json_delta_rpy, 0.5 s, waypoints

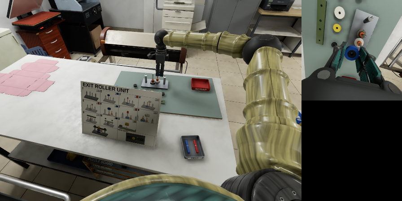R 855 -431 149, 1 0 -100, 85 -53 1, 36. Base. Head -24 46. Camera 123 -35 720, 64 -28 -72, -41 -91 0

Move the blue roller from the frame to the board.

{"arm": {"position": {"x": -91.1, "y": -50.5, "z": -21.8}, "rotation": {"roll": 0.1, "pitch": 0.5, "yaw": 0.0}, "grip": 0.00}, "base": {"forward": 0.2, "left": 0.0, "turn_left": 0.0}, "head": {"pan": 0.1, "tilt": 0.0}}
